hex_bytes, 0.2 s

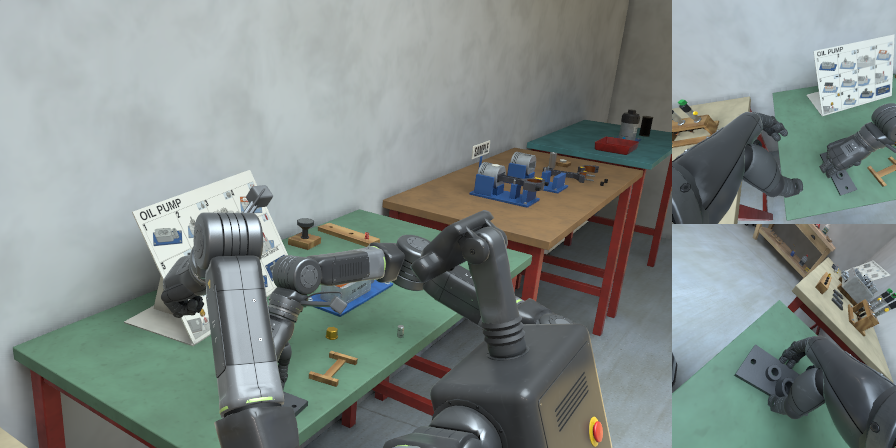R -86 699 1050, 0 100 0, -49 0 -87, 51, tips 15 15 124, 24 81 126, 6 81 125, -10 41 61, -21 39 55. L -159 454 903, 23 86 45, 89 -1 -45, 70, tips 15 -4 125, 24 -89 126, 6 -89 126, -10 -40 66, -22 -39 60. Base. Camera 714, 2 33 94, 100 -5 0

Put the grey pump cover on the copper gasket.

8087F9800800800800A057FF80D7F68008008008008008008017FF7F07FE8007F280080080080080080044C800800800800800800800800800800800800800800800800800800
